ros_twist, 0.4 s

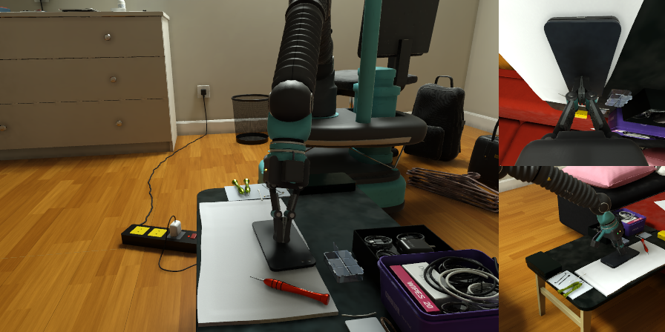R 352 758 31, 14 36 -92, -99 -3 -16, 0. Camera 478 1311 350, -12 -94 -32, -99 13 -2

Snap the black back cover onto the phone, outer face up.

twist: {linear: {x: 0.000, y: -0.002, z: 0.007}, angular: {x: 0.00, y: 0.00, z: 0.00}}
gripper: {position: 0.000}
